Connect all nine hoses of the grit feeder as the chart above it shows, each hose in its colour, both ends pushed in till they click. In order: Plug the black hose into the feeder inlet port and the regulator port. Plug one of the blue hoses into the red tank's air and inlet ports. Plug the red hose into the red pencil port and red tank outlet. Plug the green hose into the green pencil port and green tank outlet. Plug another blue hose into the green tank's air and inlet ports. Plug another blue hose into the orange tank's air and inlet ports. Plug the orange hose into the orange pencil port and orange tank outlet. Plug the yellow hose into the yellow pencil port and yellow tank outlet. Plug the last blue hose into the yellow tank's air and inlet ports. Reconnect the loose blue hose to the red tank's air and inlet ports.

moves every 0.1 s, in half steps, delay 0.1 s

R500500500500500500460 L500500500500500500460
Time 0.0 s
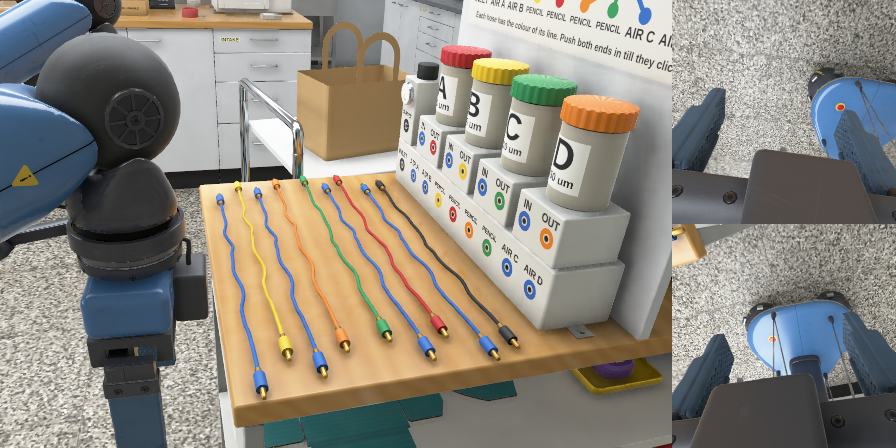C528 R468584327500600500520500402094e406544280 L421584443500600500520500402094e372549385

R501496494500500498460 L509496489500500498460
R502492486501500494460 L525492472501500494460
R505488475503500492460 L542486452503500490500
R508486467502500488460 L556482434502500486500
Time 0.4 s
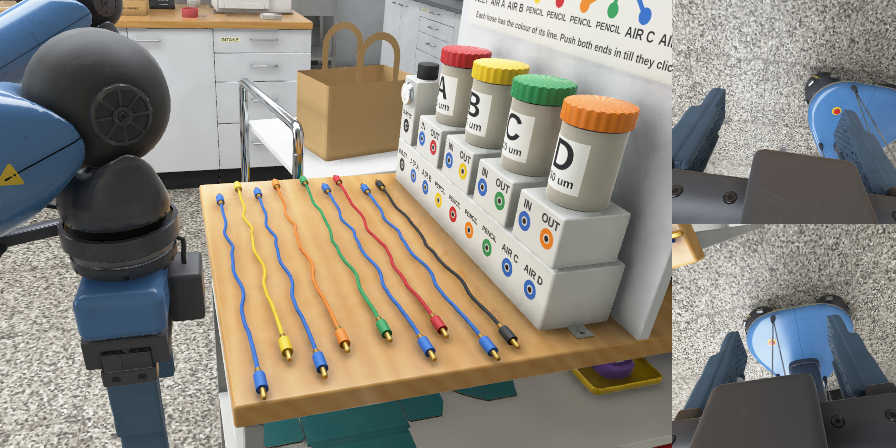C528 R468583326503600501520500402063e405545279 L425583439503600501520500402094e372550384

R510484458502500484466 L562480423504500483500
R510482452504500481500 L563482415504500481500
R509480448504500481500 L559482411504500481460
R507482449504500481500 L554484410502500482460
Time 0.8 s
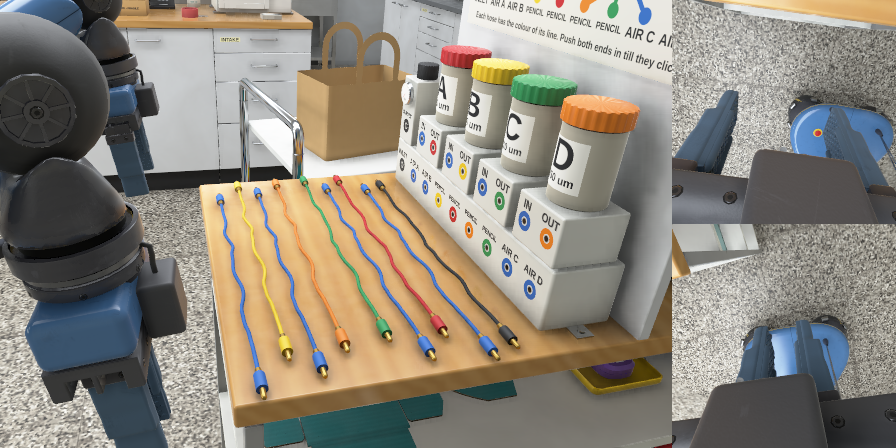C528 R470580317514599503520500402021e400549273 L437579424514599504520501402074e371552376

R507482449503500479500 L550484408502500482461
R505482449503500479500 L546484405504500481500
R503482451505500479500 L539484402503502479500
R501484451505500479500 L533484401501502480500
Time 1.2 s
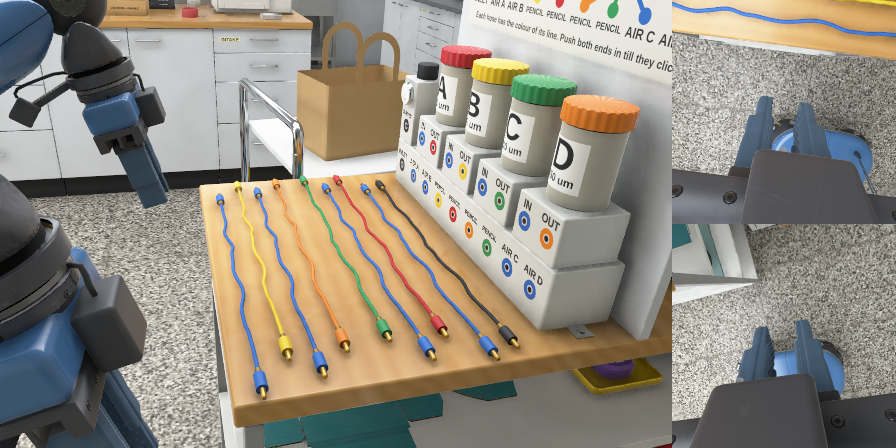C528 R472576306529596506520500402021e392553265 L449576404527596506520501402021e368554367

R501484451503500479500 L527484399502500482500
R500484454503500479500 L523484400504500481500
R498486458502502482500 L519486401504500481500
R497488464502500486500 L513486403502500482500
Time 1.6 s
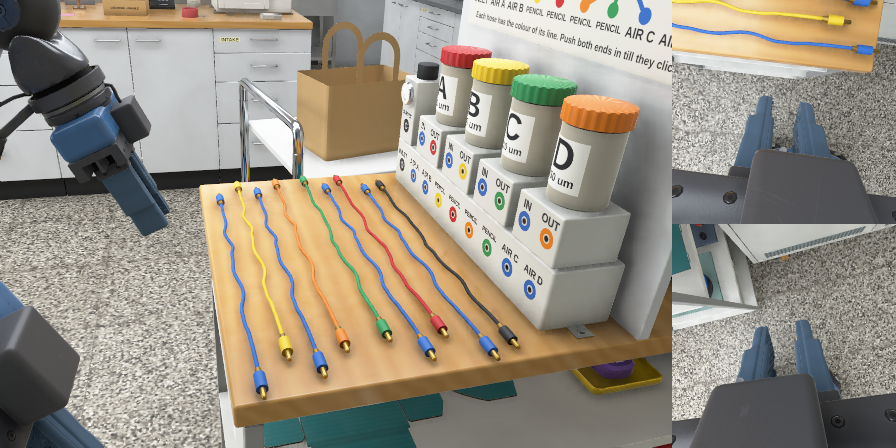C528 R472572294545589509520500402021e383556258 L456572378543590509520501402021e362556360

R498492474503500490500 L507488418502500484500
R500494482501500492500 L504492441503502490500
R501496490 L502496467501502494500
R500498498500500498500 L501498490
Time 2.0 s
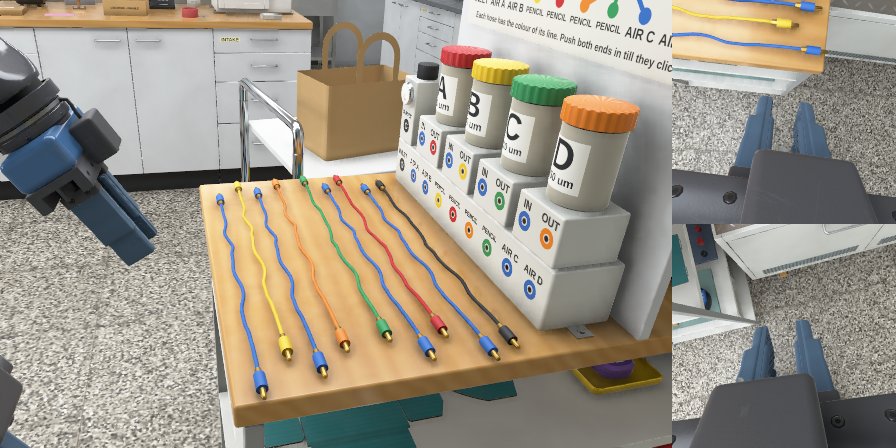C528 R472570289551585511520500402021e377557255 L457570363551585511520501402021e356557357

hold
L500500500
R500500500
B501502500
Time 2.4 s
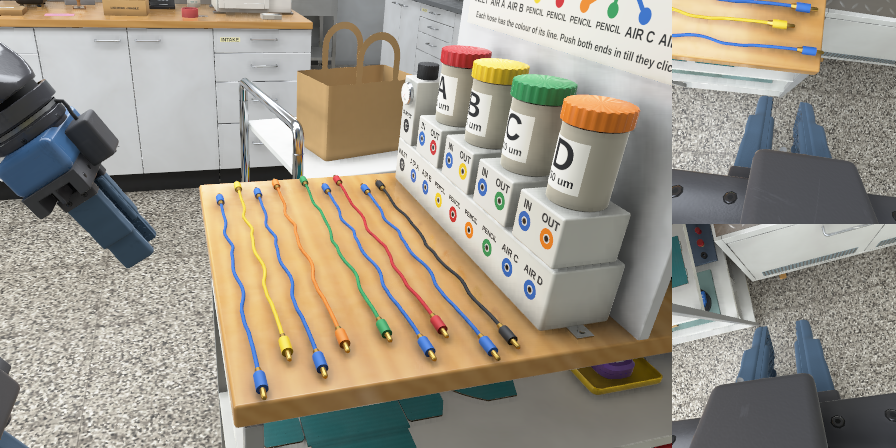C528 R472570289552585510520500402021e376557254 L457570362552585511519500402021e356557356

B505506501
B510512501
B515518502
B519525503
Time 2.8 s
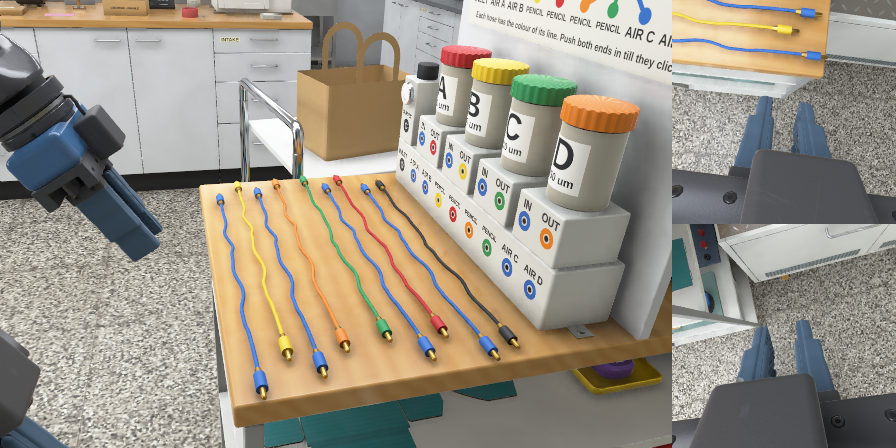C528 R473570291552585511520500402021e378557258 L458569364552584511520501402021e357557360

B523530504
B527534504
B530538504
B533542504
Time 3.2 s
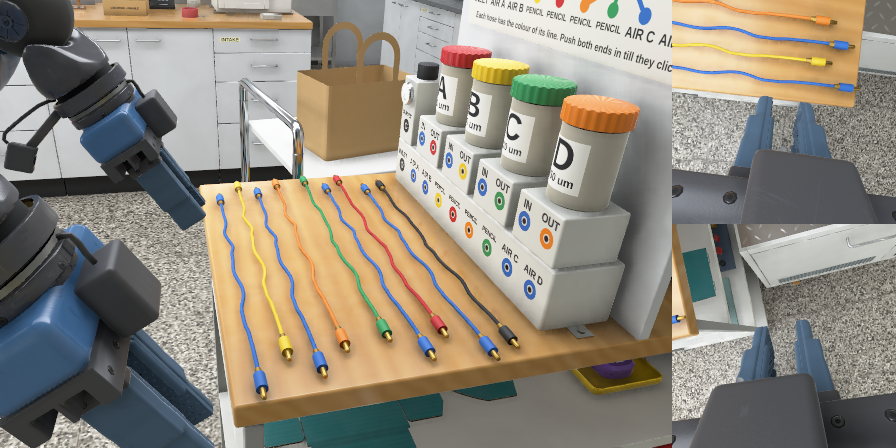C528 R482570310552585511521500402021e385557272 L466570383552585511521500402021e364557374

B535545505
B537547506
B538548506
B538549505
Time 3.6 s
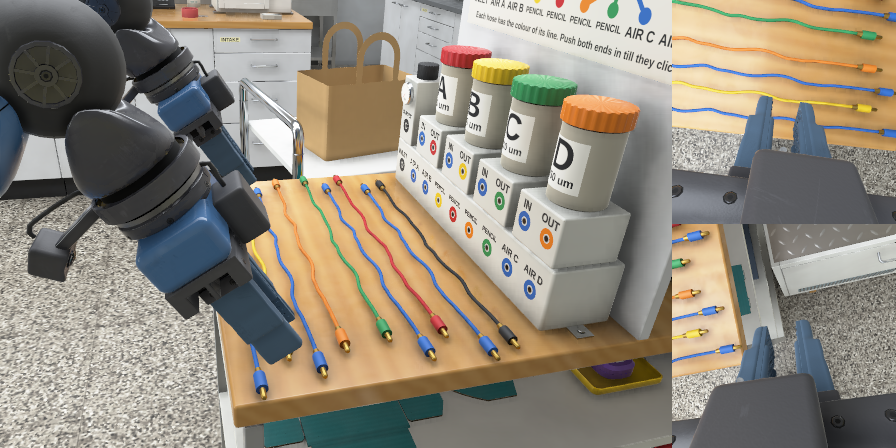C528 R493570336552585512523500403021e397557296 L477570408552585512522500403021e374557397

B538549505
B537548505
B536546505
B533543505
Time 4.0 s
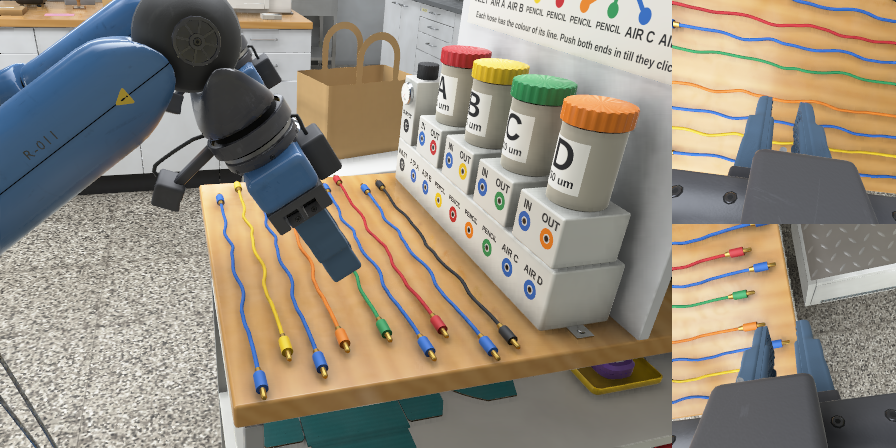C528 R504570360551585513524500403021e409557321 L486570432552585513524500403021e385557422

B531539505
B528536504
B524531504
B520526503
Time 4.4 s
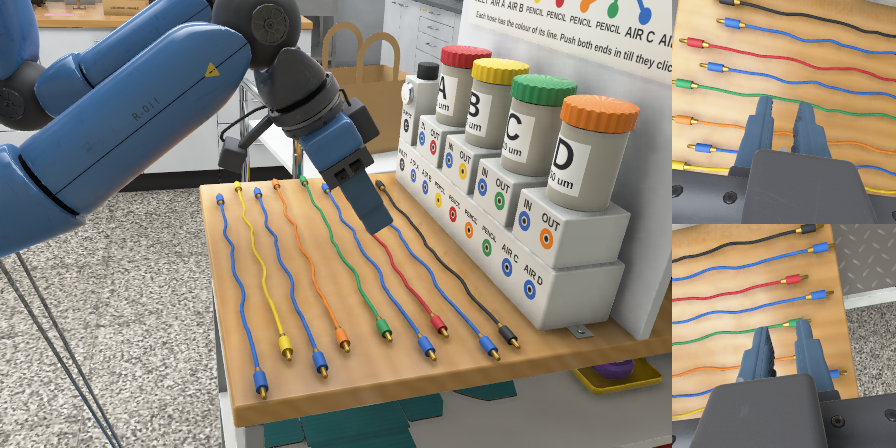C528 R514570385551585513526500403021e419557343 L495570457551585514525500403021e393557443

B517520502
B512515502
B507508501
hold
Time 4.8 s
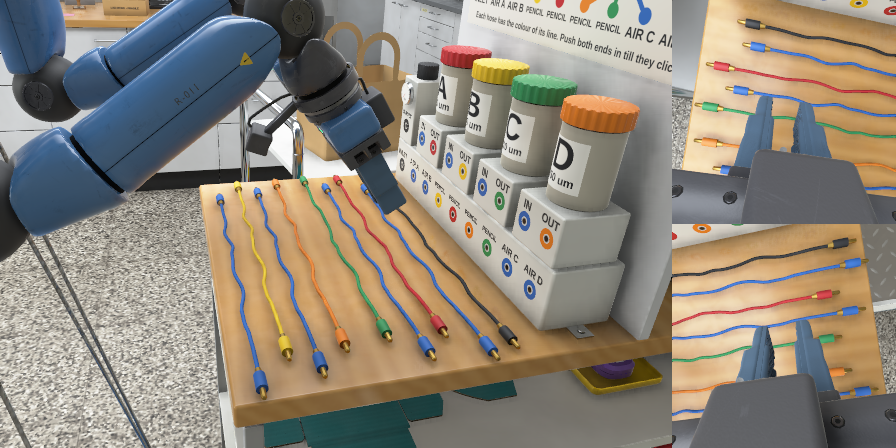C528 R518570396551585514526500404021e425557354 L499570468551585514526500403021e398557454

hold
hold
hold
hold
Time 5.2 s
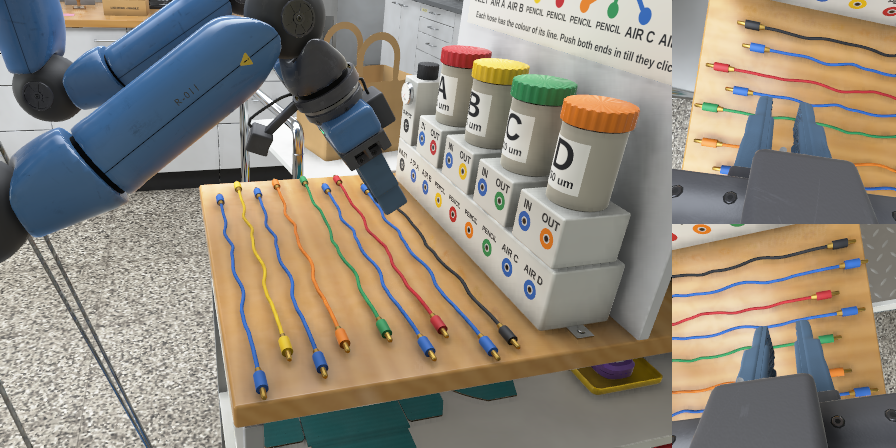C528 R518570395551585514526500404021e425557355 L499570467551585514526501403021e398557455

hold
hold
hold
hold
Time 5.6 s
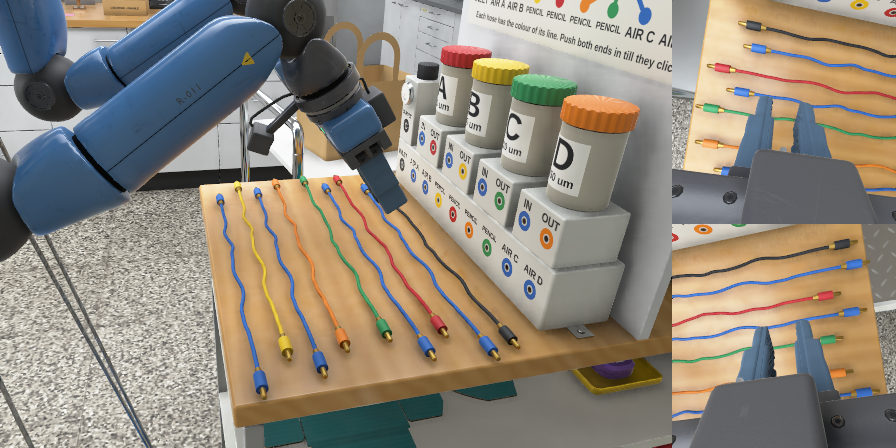C528 R518570395551585514526500404021e425557355 L499570467551585514526500403021e398557455

R505504495500508500503 L504502501500492500503
R515508494500516500500 L511508509500482500500
R524514495502526500500 L518516514500474498500
R529518492502532500500 L523518517500468498500
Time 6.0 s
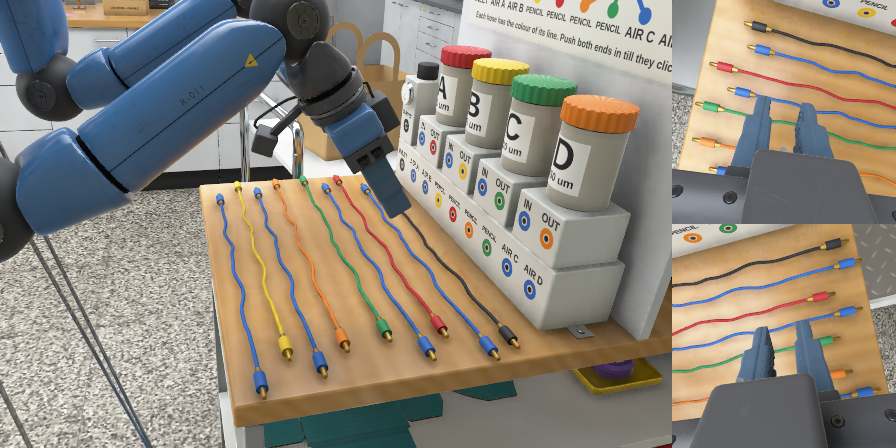C528 R520571394552585510518500402021e426557355 L500571468550585519535500406024e399557455

R531518490500536500500 L524518517498464500500
R531518488500538500500 L522520515498464500500
R531518488502536498500 L523520517500464498500
R529520488502536498500 L523518517500464498500
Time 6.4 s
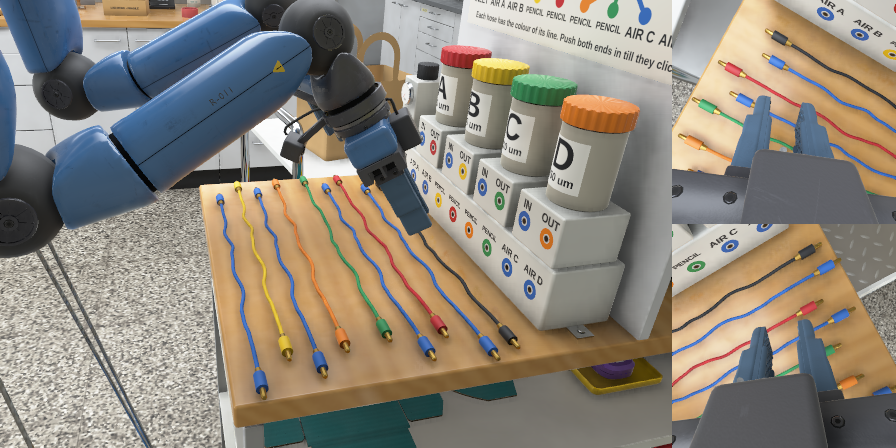C528 R526575392553585497493501400024e431556358 L505575472544585529556499417024e405556455

R529520488502536500500 L522518515500464498500
R529518488502536500500 L520520515500464498500
R529518488500538500500 L521520517500462500500
R529518490500536500500 L522518515500462500500
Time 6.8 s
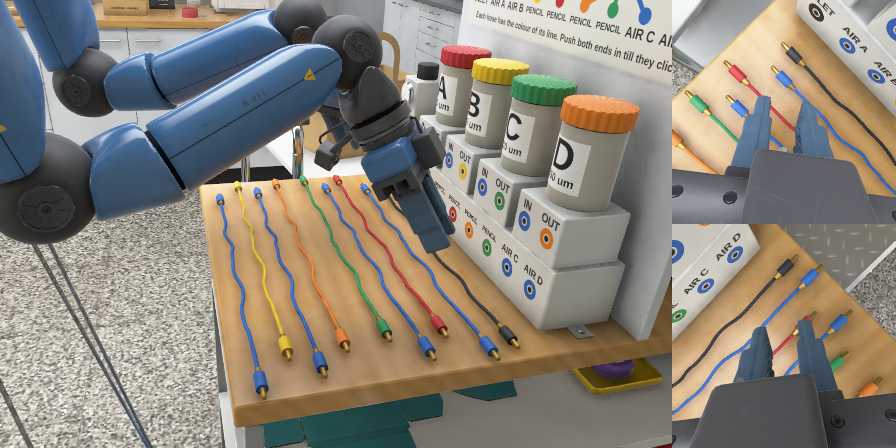C528 R533580389551584484466502406024e437555362 L510580475536584540577498436024e413554454

R529520490502536500500 L522518515500464498500
R527520488502536500500 L520520515500464498500
R527518488500536498500 L520520513498464498500
R527518490500536498500 L520518513498464498500
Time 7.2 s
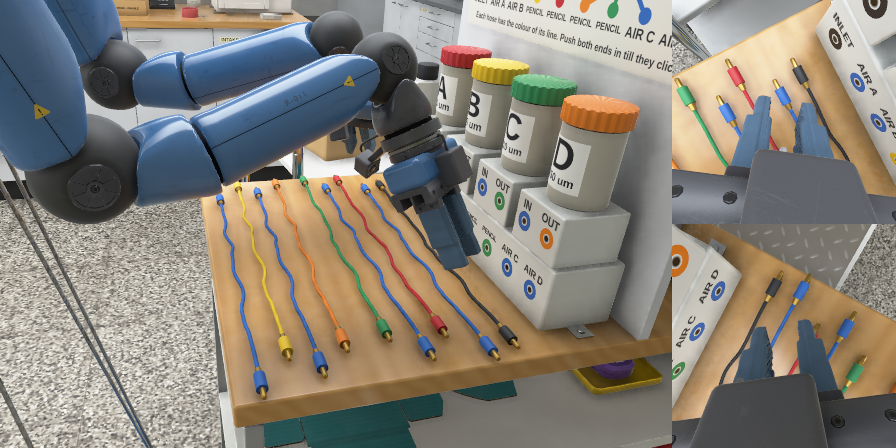C528 R540585387543585469438503422024e445552366 L515585479522584550593497464024e423551453

R527518490502536500500 L520518513500464500500
R527520490502538500500 L520518513500464500500
R525520491502536500500 L520520513498464498500
R523522491502536500500 L518522512498464498500
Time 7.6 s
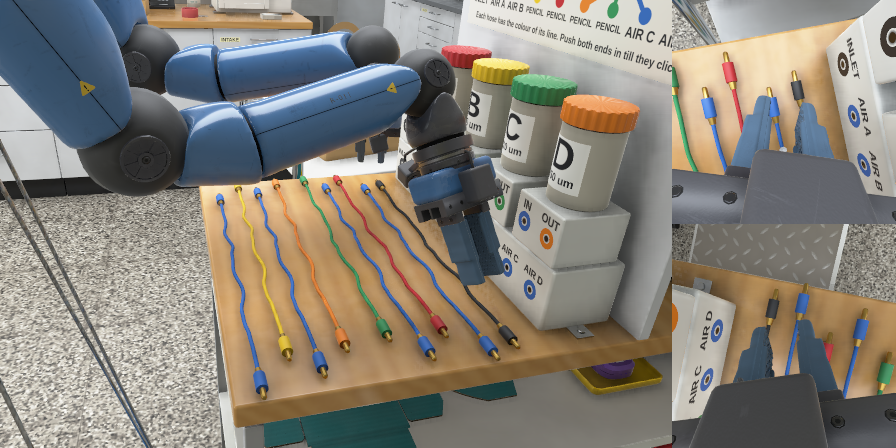C528 R546589385533585458418504443024e455547371 L520589482507584553600497491024e434545453

R521524491502536500500 L515524510500464498500
R519524493500532498500 L513524508500468498500
R516520496500524498500 L511520507500474498500
R510512497502516500500 L506512503500482500500
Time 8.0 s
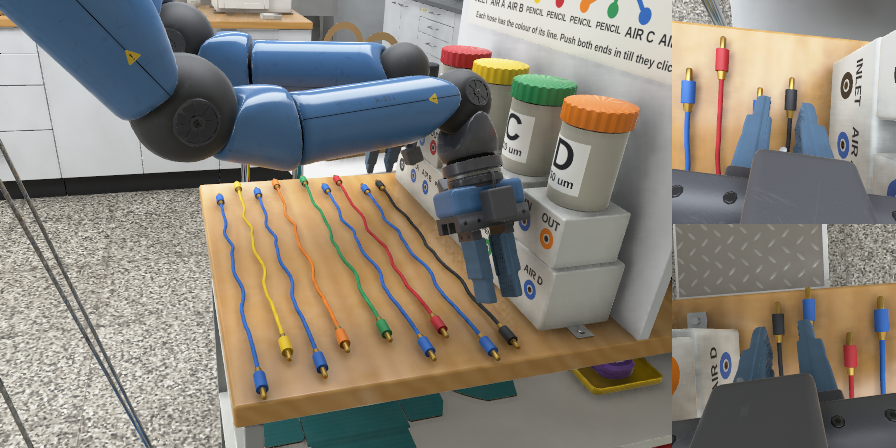C528 R551594383523585452407505463024e466540375 L523594484496585553599496515024e446538454

R502506498502510500500 L502504502500492500500
R500500500
hold
R498498500
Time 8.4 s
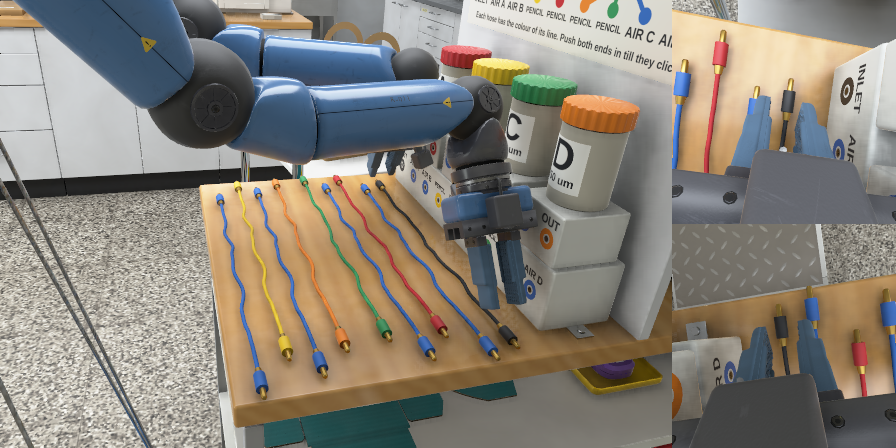C528 R552596382519585451404505471024e469536376 L524596485491584553597496523024e450534454

R500504500 L500504502
R507520495 L503522510
R513536490498498502500 L508538517
R509538493 L506536513
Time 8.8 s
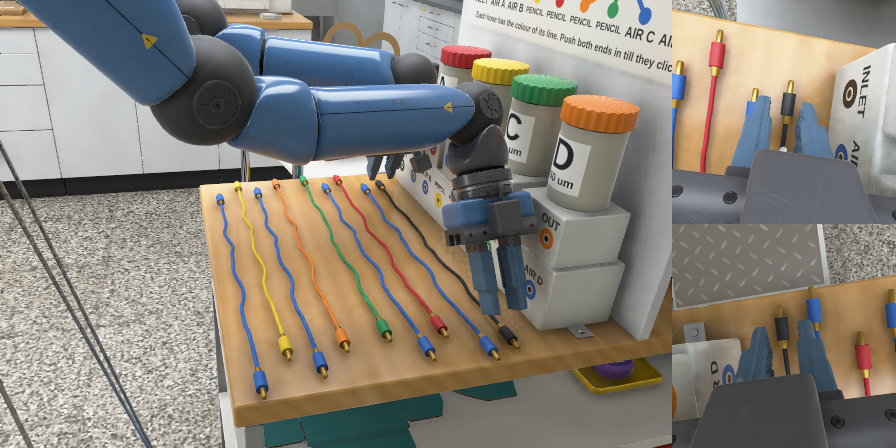C528 R553599382519585451404505471024e470536376 L524599487491584553597496523024e451533455

R504528499 L503526504498500498500
R498516500 L500516500
R498506500 L498508500
R498504500
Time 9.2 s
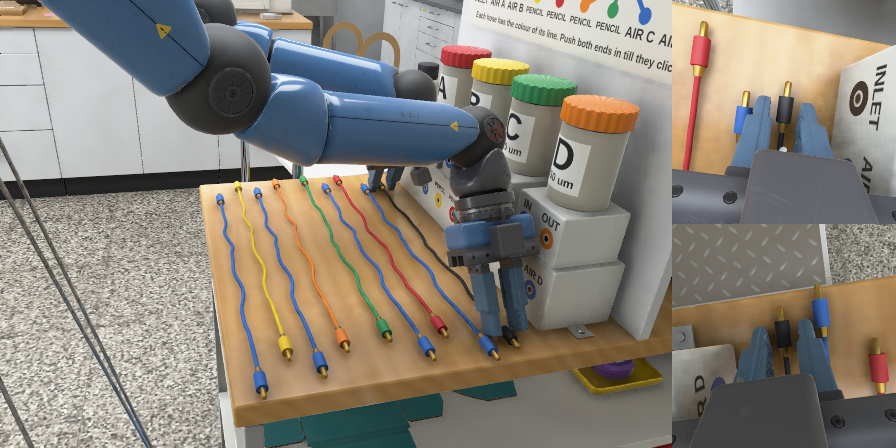C528 R554605381519585450405504470024e473533377 L525605488492585552597495523024e454531456

hold
L500504500
R498504500500500500476 L500504500500500500477
hold
hold
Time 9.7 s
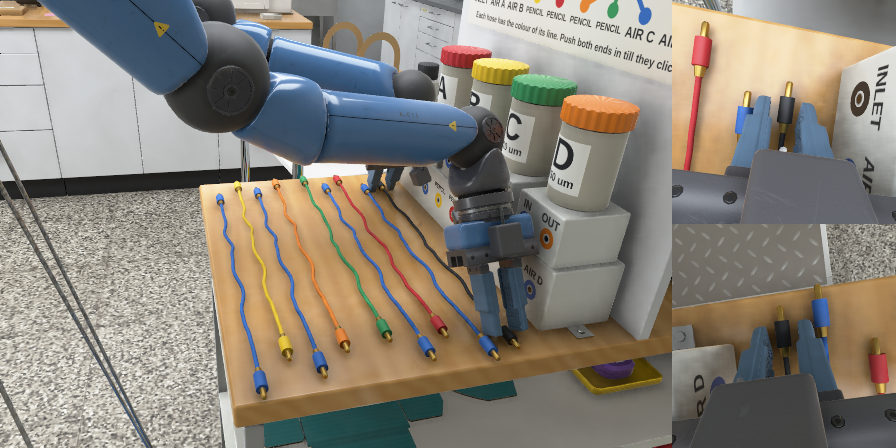C528 R554605381519584450405504470024e473533377 L525604488492585552597495523024e454530456

hold
R502504502502500500500
hold
hold
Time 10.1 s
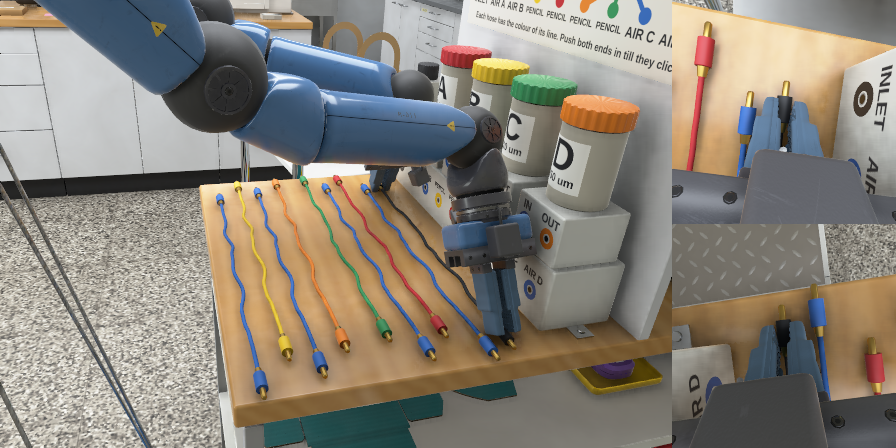C528 R553605381519585450405504471012e473533377 L525605488492585552597495523011e454531456

hold
hold
R499486504502492498500 L502492498500508500500
R495466507501486496500 L499482496500518502500
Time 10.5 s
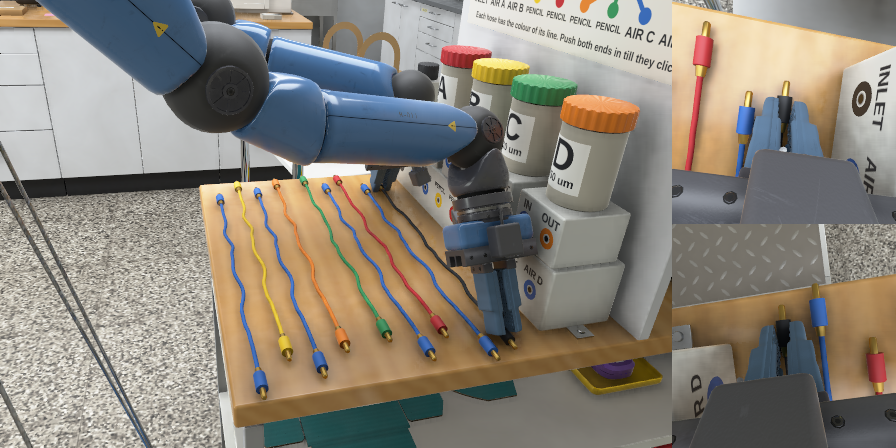C528 R553605381519585450404504471012e473533377 L525605488492585552597495523011e454531456

R483444506501478494500 L497468492502526502500
R473430508503472494500 L495460491502530500500
R463424507503470494500 L488456487500532500500
R457424508503468494500 L484456486500536502500
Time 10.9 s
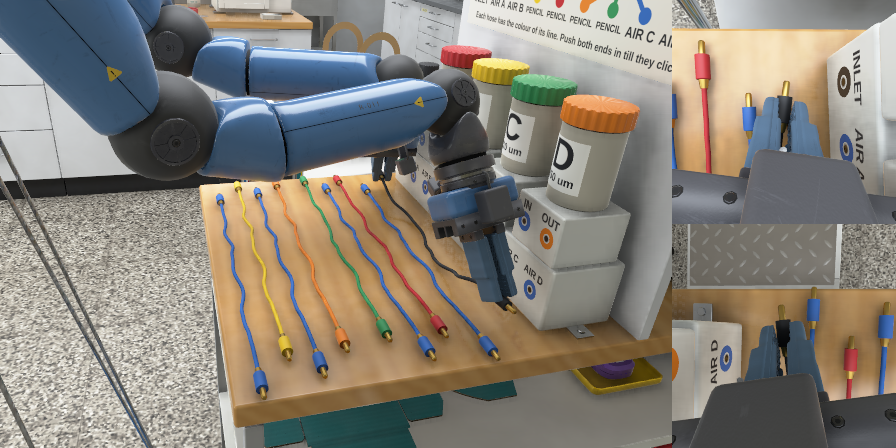C528 R550592383532585458412510453011e461543373 L525598486503585553600496502011e445539455

R456432518505468493500 L482458486500538502500
R460444532505466493500 L482458486502536502500
R464458547505466495500 L482460486502536502500
R466472561505466495500 L482460486500536502500
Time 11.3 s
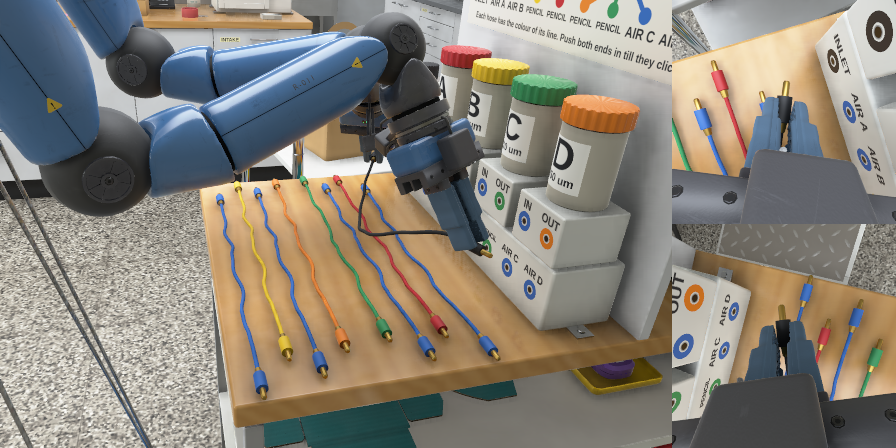C528 R541579387544584469425516435011e448550368 L521589483515585551597496477011e433547454

R466482573505466495500 L482462486500536502500
R466486579507466495500 L482464488500536502500
R467488581510466497500 L485474494500538502500
R467488583510466497500 L492488503500538500500
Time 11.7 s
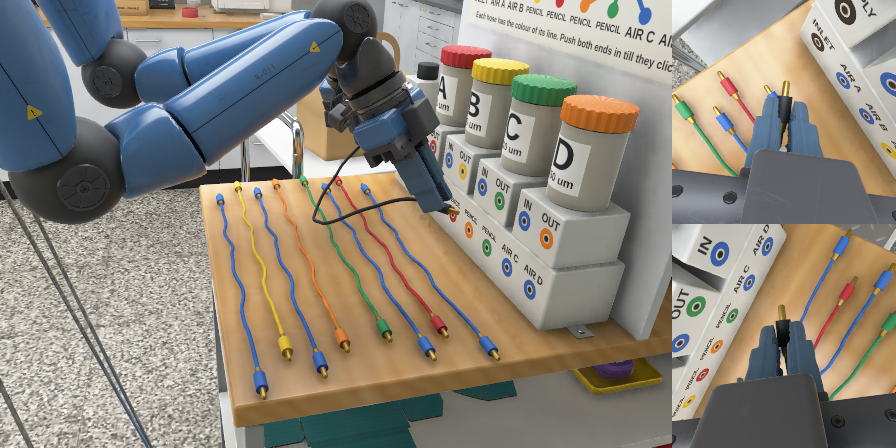C528 R533574405554583488448522418011e441553368 L517580480529585544585498448011e423551454

R467490583507466495500 L500508514500536500500
R469490581507466495500 L505524525502536500500
R473490582510466497500 L508532529502536500500
R477492584510466499500 L510534529500536500500
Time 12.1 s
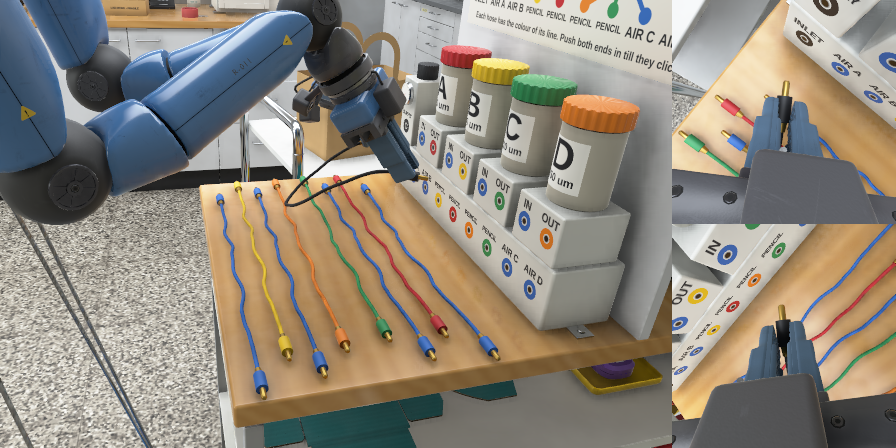C528 R526571423557582508472529409011e437553369 L517582483540585535567499426011e417553456

R481496585508466499500 L510534529500536500500
R488498586510466499500 L510534527502536500500
R492500586510466499500 L511532521502532500500
R496500587510466501500 L514528512500528502500
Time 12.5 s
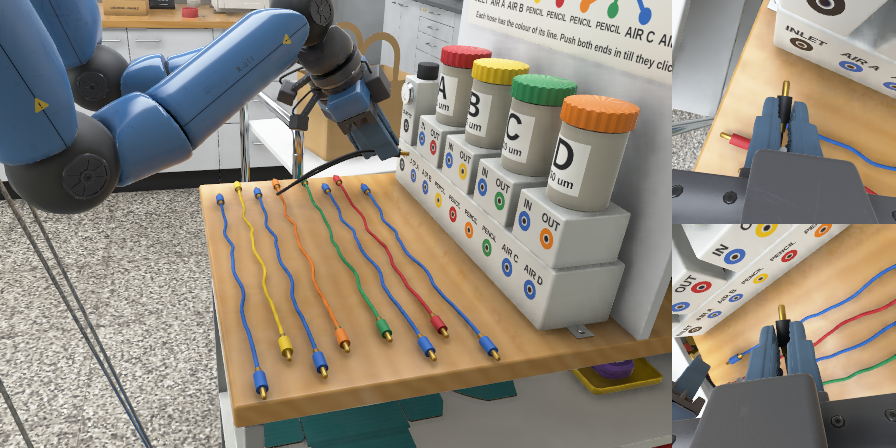C528 R522571442554580528496535406011e438553372 L519590490548585523544499410011e414554460

R497502585508468501500 L515524508500524502500
R499502579508470501500 L517522508500522500500
R498502563508474501500 L521516507500514500500
R498500543506482499500 L525508507500506500500
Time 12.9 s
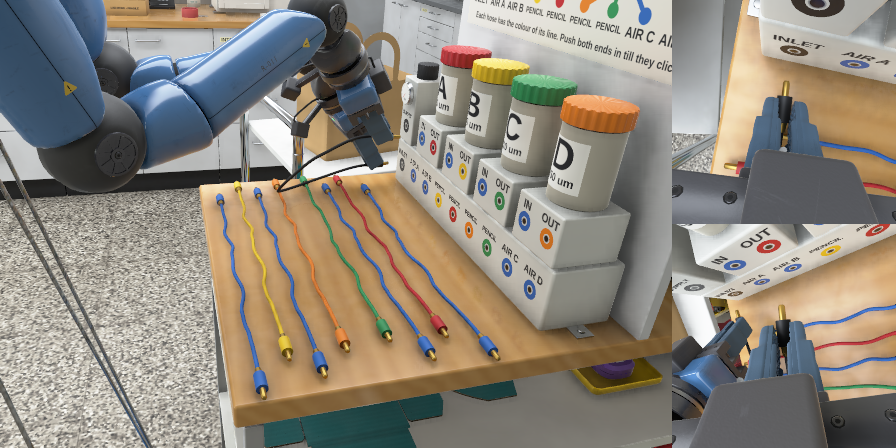C528 R521571459546578543516540410011e443550378 L522595491551585515529500404011e416553462

R497500523504490499500 L519502504
hold
R500498498
hold
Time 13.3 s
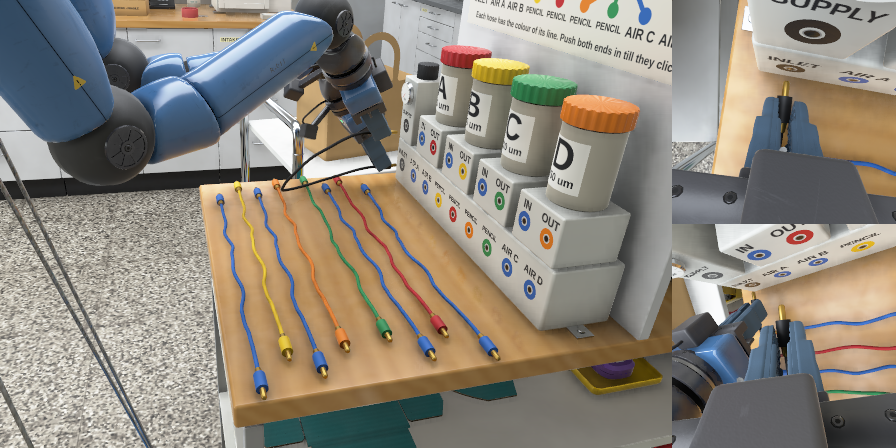C528 R521571465542577549524543413011e444548380 L526596493551585514526500403011e419552463

hold
hold
L510498503
L521498505500500502500
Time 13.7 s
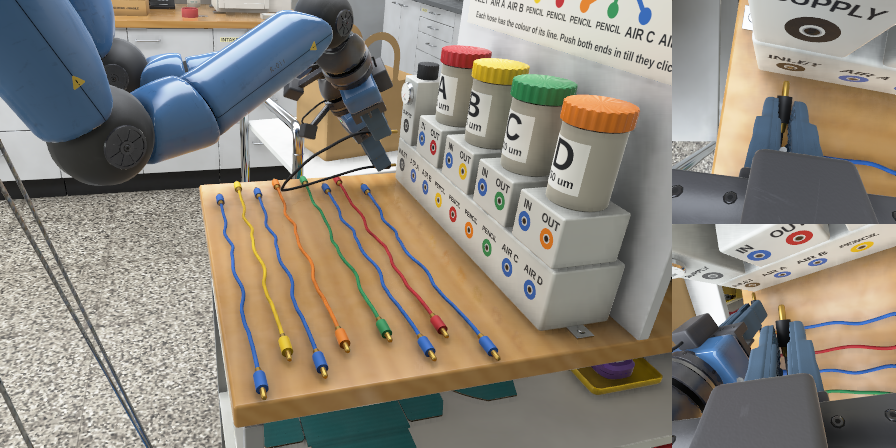C528 R521571465542577549524543413011e444548380 L526596493551585514526500403011e419552463

L525498507
L525496507
L527496508
L532494510
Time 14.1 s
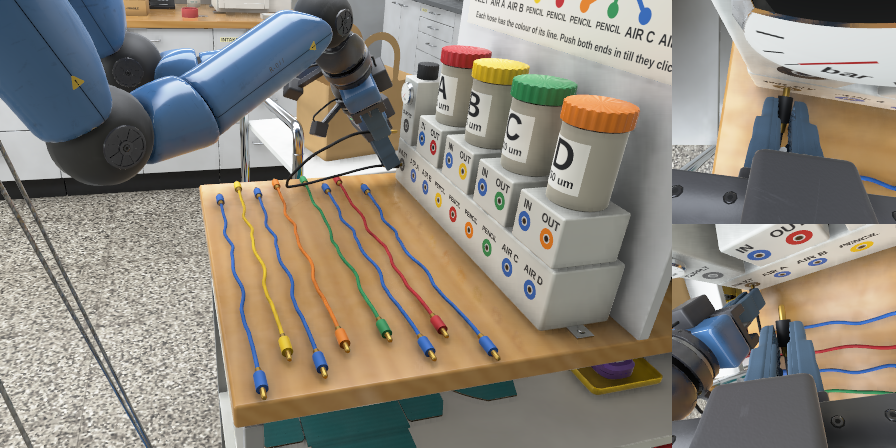C528 R521571465542577549524543413011e444548380 L530596494550586513526500403012e424550464

L527494508
hold
L519496505
hold
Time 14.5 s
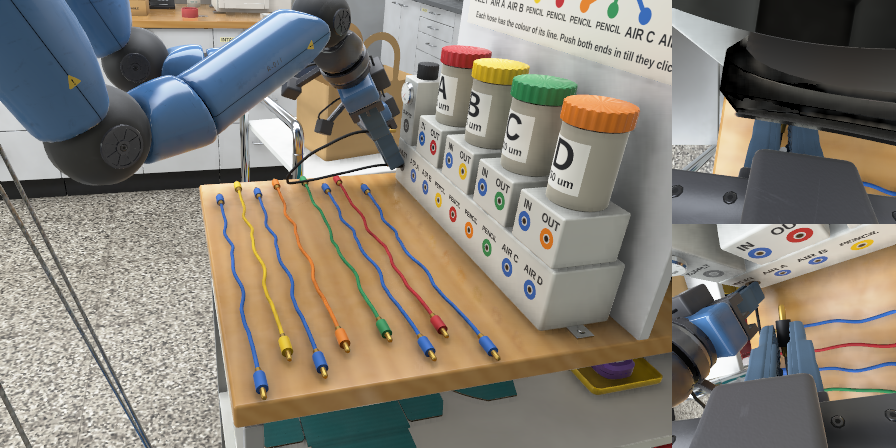C528 R520571465542577549524543413011e444548380 L532596494548587513526500403012e427548465

hold
L510496503
L502496502501500494510
L502496500501500496506
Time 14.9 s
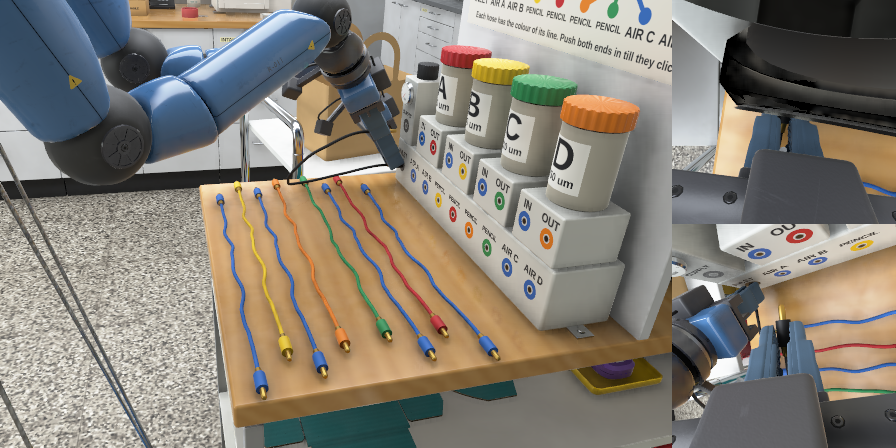C528 R521571465542577549524543413011e444548380 L532596494549586513526500403012e427549465

L502494500
hold
hold
hold
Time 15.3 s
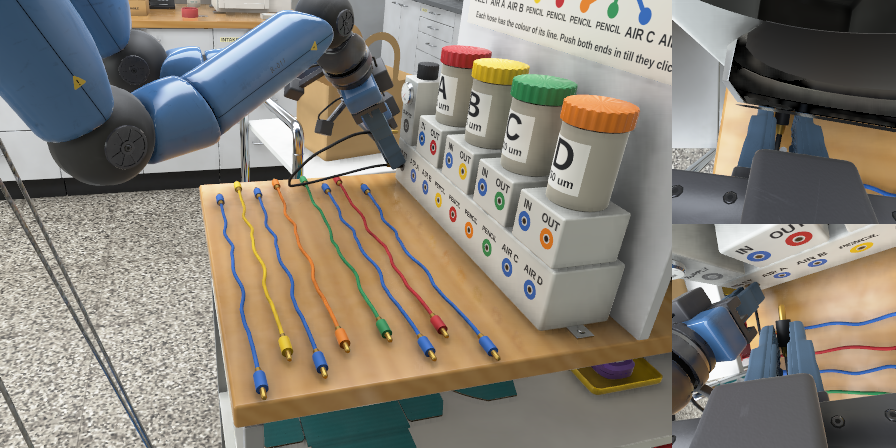C528 R521571465542577549524543413011e444548380 L532595494550586514526500403018e426549465

L496500499
L483486496500500498500
L466468490500498498500
L450448487500496498500
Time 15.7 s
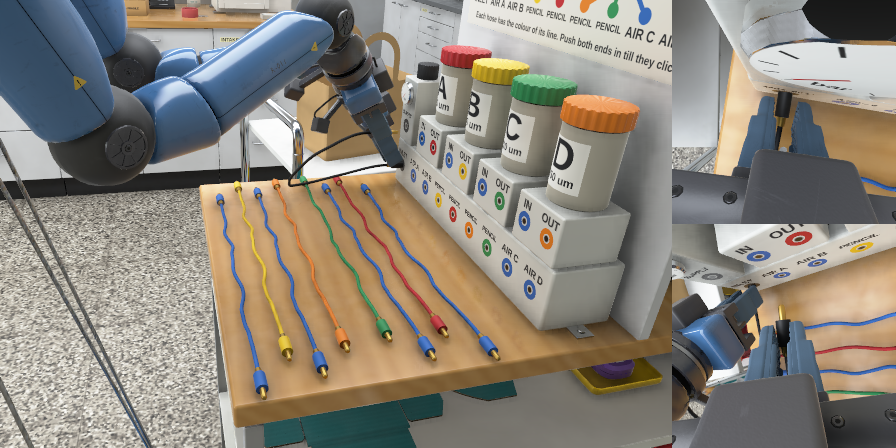C528 R521571465542577549524543413011e444548380 L531594494551585514526500403018e424550464

L439432484500494498500
L427434484500492500500
L419448485500492502500
L409468486500490502500
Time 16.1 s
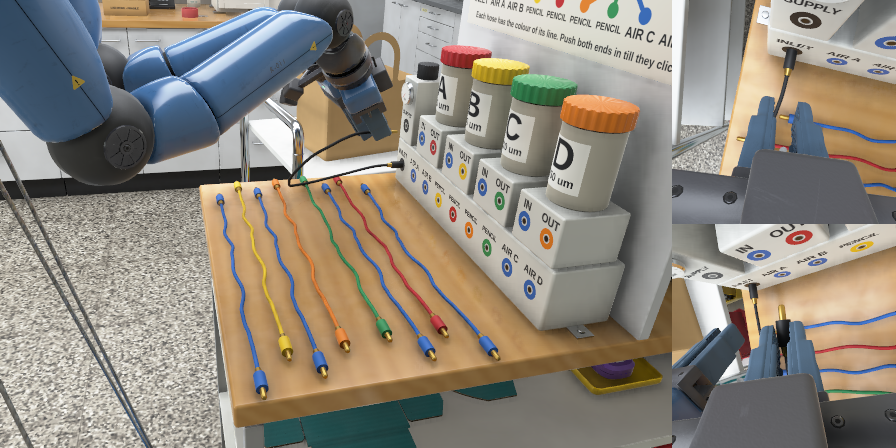C528 R521571465542577549524543413011e444548380 L515580490551584516531500405018e414554461

R501500504 L399484487500486500500
R496502519 L394492490500486500500
R493504537 L394492490500486502500
R492508560 L396494492500486502500
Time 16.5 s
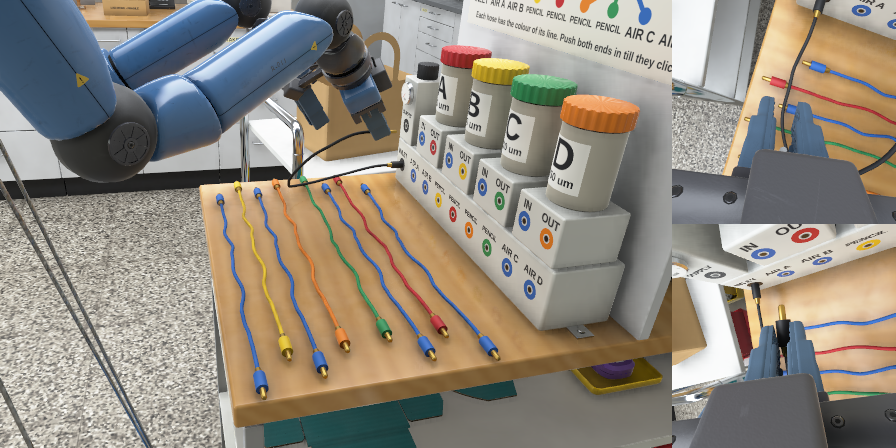C528 R521572468541577549524543413011e445548381 L493576487549584521540500408018e396557457

R490512576 L402496493500486500500
R493514582 L425496494500490500500
R498514577 L449496495500494502500
R512514559500500500500 L475500497500496502500
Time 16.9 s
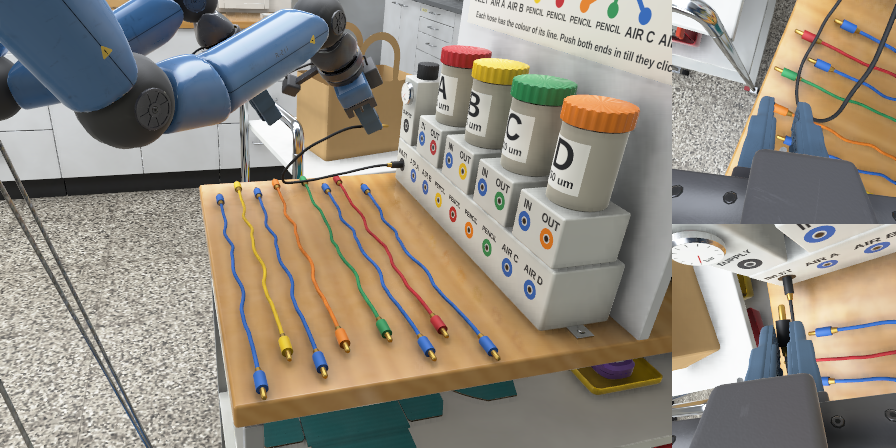C528 R519575484542577549524542413011e447543391 L474574486547584525547500412018e377557452

R527516537 L494502499
R533510520
R530504510
R517500504
